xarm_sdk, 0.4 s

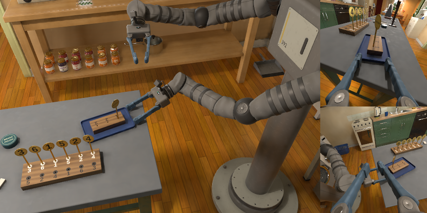R 653 -170 1054, 8 91 -42, 100 -8 0, 25. L 714 -75 843, 91 24 -34, 25 -97 0, 76. Camera 740 779 1693, -12 -71 -69, -98 18 -2
right.set_servo_cartesian([652.6, -169.8, 1054.3, -179.8, -65.3, 85.0])
right.set_gripper_position(171)
left.set_servo_cartesian([714.0, -75.0, 842.9, 179.9, -70.2, 14.6])
left.set_gripper_position(521)

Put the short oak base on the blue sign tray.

right.set_servo_cartesian([652.6, -169.7, 1054.3, -179.7, -65.4, 85.0])
left.set_servo_cartesian([683.9, -75.4, 874.2, 179.7, -70.1, 14.6])
